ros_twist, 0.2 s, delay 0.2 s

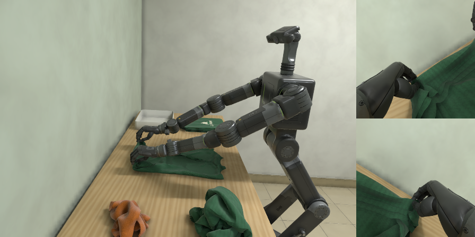R 758 -141 64, 57 7 -82, 82 -1 57, 0, tips 15 48 121, 21 58 125, 3 56 125, -13 54 121, -28 56 109. L 738 101 46, 57 -7 -82, -82 1 -57, 0, tips 17 -47 120, 18 -61 125, 4 -57 124, -12 -55 122, -28 -57 109. Base. Camera 500 1366 678, 2 -96 -29, -100 -4 5

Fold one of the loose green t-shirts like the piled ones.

right_twist: {linear: {x: 0.000, y: 0.001, z: -0.003}, angular: {x: 0.00, y: 0.00, z: 0.00}}
right_gripper: {position: 0.021}
right_thumb: {thumb_x: 0.000, thumb_y: -0.008, thumb_z: -0.002}
right_index: {index_x: -0.001, index_y: 0.003, index_z: -0.002}
right_middle: {middle_x: -0.001, middle_y: -0.004, middle_z: -0.003}
right_ring: {ring_x: -0.004, ring_y: 0.021, ring_z: 0.000}
right_little: {little_x: 0.003, little_y: 0.010, little_z: 0.000}
left_twist: {linear: {x: 0.006, y: 0.000, z: 0.001}, angular: {x: 0.00, y: 0.00, z: 0.00}}
left_gripper: {position: 0.024}
left_thumb: {thumb_x: 0.000, thumb_y: 0.016, thumb_z: -0.001}
left_index: {index_x: 0.000, index_y: -0.012, index_z: -0.001}
left_middle: {middle_x: 0.000, middle_y: -0.009, middle_z: -0.002}
left_ring: {ring_x: 0.000, ring_y: -0.022, ring_z: 0.004}
left_little: {little_x: -0.004, little_y: -0.019, little_z: 0.000}
cmd_vel: {linear: {x: 0.000, y: 0.000}, angular: {z: 0.00}}
